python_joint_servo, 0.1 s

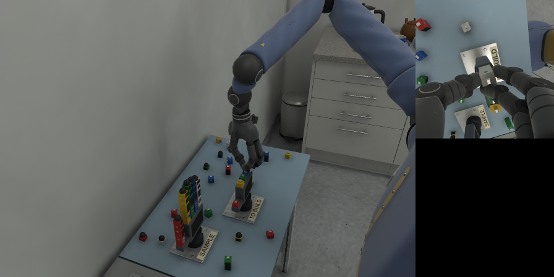R joints 122 33 -118 123 -67 23 7, 603 -128 176, -11 1 -99, -98 18 11, 4, tips 0 -15 174, 15 21 178, -15 3 174. Torso joints 629. Base. Camera 176 768 941, 45 -70 -55, -85 -52 -4
arm.servo_j([2.123, 0.578, -2.065, 2.146, -1.177, 0.397, 0.125])
arm.gripper.move(0.004)
arm.move_thumb(0.000, -0.015, 0.174)
arm.move_index(0.015, 0.021, 0.178)
arm.move_middle(-0.015, 0.003, 0.174)
torso.move(0.629)
base.move(0.000, 0.000, 0.000)

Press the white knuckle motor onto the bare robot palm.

arm.servo_j([2.135, 0.581, -2.071, 2.155, -1.170, 0.398, 0.129])
arm.gripper.move(0.000)
arm.move_thumb(0.000, 0.016, 0.156)
arm.move_index(0.015, -0.013, 0.164)
arm.move_middle(-0.015, -0.017, 0.163)
